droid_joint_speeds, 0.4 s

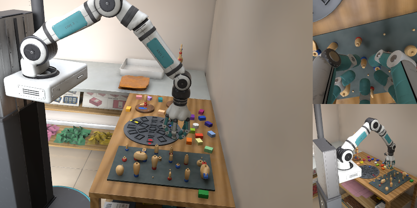R joints -9 49 90 0 42 66, 639 97 130, -1 0 -100, 55 -83 -1, 31, tips 0 -24 146, 22 -7 147, 13 19 147, -14 19 146, -23 -7 146. Torso joints 723. Base. Camera 809 -1038 790, -21 89 -41, 96 26 6

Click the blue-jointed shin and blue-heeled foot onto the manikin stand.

[0.35, 0.29, -0.47, 0.01, 0.19, -0.23, 0.81, 0.000, 0.000, 0.000, 0.000, 0.000, 0.000, 0.000, 0.000, 0.000, 0.000, 0.000, 0.000, 0.000, 0.000, 0.000, 0.000, 0.000, 0.000, 0.000]
